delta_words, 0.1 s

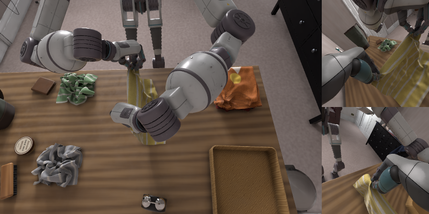R -149 616 479, 5 100 3, 83 -6 55, 0, tips 19 46 152, 30 59 154, 4 57 152. L -146 614 217, -8 100 4, 94 9 -34, 0, tips 21 -48 154, 30 -63 154, 11 -63 156. Base. Camera 1641, -5 91 41, 100 6 0

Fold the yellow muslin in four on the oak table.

R left 17 down 17 away 1 tipaway 0t506532486i499478489m502491495 L left 16 down 18 tipright 1t505459480i498522488m496515492 B500500500
